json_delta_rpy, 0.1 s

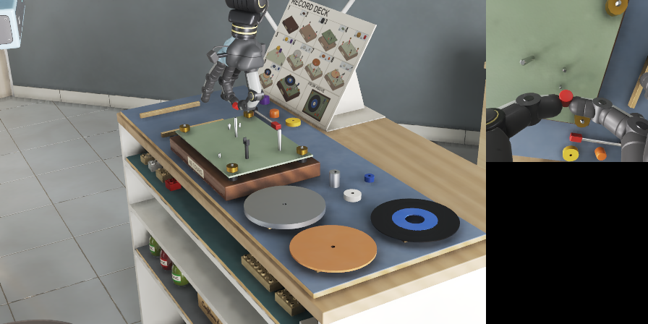R 648 62 121, -12 0 -99, -40 91 5, 7, tips 0 -18 158, 30 97 175, 0 13 160, -30 97 176. Base. Camera 290 -1661 795, 19 89 -42, 97 -22 -4

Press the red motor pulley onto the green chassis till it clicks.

{"arm": {"position": {"x": -0.1, "y": 6.0, "z": 0.5}, "rotation": {"roll": -2.3, "pitch": 5.4, "yaw": 3.1}, "grip": 0.00, "thumb": {"thumb_x": 0.0, "thumb_y": 1.0, "thumb_z": -1.0}, "middle": {"middle_x": 0.0, "middle_y": -1.8, "middle_z": -1.5}, "ring": {"ring_x": 0.0, "ring_y": -1.0, "ring_z": 1.0}}}
